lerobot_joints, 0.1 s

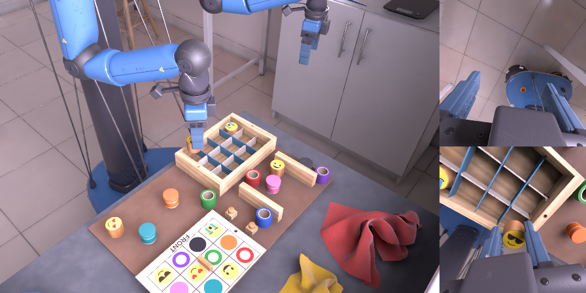R joints 0 -12 124 0 -112 -29, 351 -215 855, 0 0 -100, 48 -88 0, 35. L joints 12 10 100 0 -110 -12, 481 300 855, 0 0 -100, 0 -100 0, 94. Torso joints 693. Base. Camera 702 -821 1490, -31 65 -69, 90 43 0
{"right_j1.pos": -0.1, "right_j2.pos": -11.8, "right_j3.pos": 123.7, "right_j4.pos": -0.1, "right_j5.pos": -111.9, "right_j6.pos": -28.5, "right_grip.pos": 37, "left_j1.pos": 11.9, "left_j2.pos": 9.8, "left_j3.pos": 100.0, "left_j4.pos": 0.0, "left_j5.pos": -109.8, "left_j6.pos": -11.9, "left_grip.pos": 100, "t1.pos": 693.0, "forward.pos": 0.0, "left.pos": 0.0, "turn_left.pos": 0.0}

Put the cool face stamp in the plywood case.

{"right_j1.pos": 0.1, "right_j2.pos": -11.9, "right_j3.pos": 123.1, "right_j4.pos": -0.1, "right_j5.pos": -111.2, "right_j6.pos": -27.3, "right_grip.pos": 34, "left_j1.pos": 11.9, "left_j2.pos": 9.8, "left_j3.pos": 100.0, "left_j4.pos": 0.0, "left_j5.pos": -109.8, "left_j6.pos": -11.9, "left_grip.pos": 100, "t1.pos": 693.0, "forward.pos": 0.0, "left.pos": -0.1, "turn_left.pos": 0.0}
